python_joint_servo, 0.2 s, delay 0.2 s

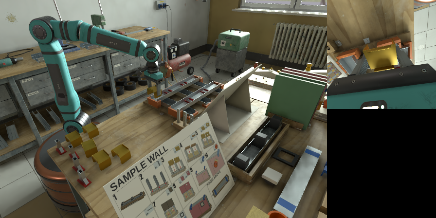R joints -20 -5 113 -1 72 -46, 561 180 126, 0 -1 -100, -92 40 0, 66. Base. Camera 1058 -745 664, -36 76 -53, 91 41 -4
arm.servo_j([-0.349, -0.084, 1.967, -0.009, 1.263, -0.808])
arm.gripper.move(0.066)
base.move(0.000, 0.000, 0.000)

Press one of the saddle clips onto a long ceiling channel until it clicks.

arm.servo_j([-0.510, 0.048, 1.820, -0.001, 1.270, -0.672])
arm.gripper.move(0.056)
